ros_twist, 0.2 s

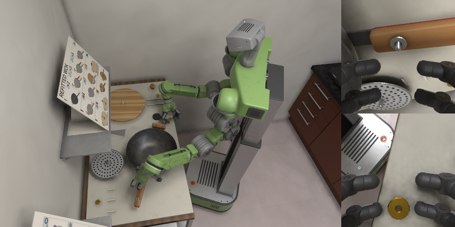R 385 -3 20, -26 30 -92, 76 65 0, 36, tips 18 -26 131, 18 26 131, -18 26 131, -18 -26 130. L 423 488 120, 39 -3 -92, 7 100 0, 37, tips 18 27 130, 18 -26 131, -18 -27 131, -18 27 131. Base. Camera 133 952 1327, 16 -61 -78, -96 -29 2

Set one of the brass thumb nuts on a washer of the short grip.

right_twist: {linear: {x: -0.003, y: 0.001, z: -0.011}, angular: {x: 0.00, y: 0.00, z: 0.00}}
right_gripper: {position: 0.036}
right_thumb: {thumb_x: 0.000, thumb_y: 0.000, thumb_z: 0.000}
right_index: {index_x: 0.000, index_y: 0.000, index_z: 0.000}
right_middle: {middle_x: 0.000, middle_y: 0.000, middle_z: 0.000}
right_ring: {ring_x: 0.000, ring_y: 0.000, ring_z: 0.000}
left_twist: {linear: {x: 0.000, y: 0.000, z: 0.000}, angular: {x: 0.00, y: 0.00, z: 0.00}}
left_gripper: {position: 0.037}
left_thumb: {thumb_x: 0.000, thumb_y: 0.000, thumb_z: 0.000}
left_index: {index_x: 0.000, index_y: 0.000, index_z: 0.000}
left_middle: {middle_x: 0.000, middle_y: 0.000, middle_z: 0.000}
left_ring: {ring_x: 0.000, ring_y: 0.000, ring_z: 0.000}
cmd_vel: {linear: {x: 0.000, y: 0.000}, angular: {z: 0.00}}
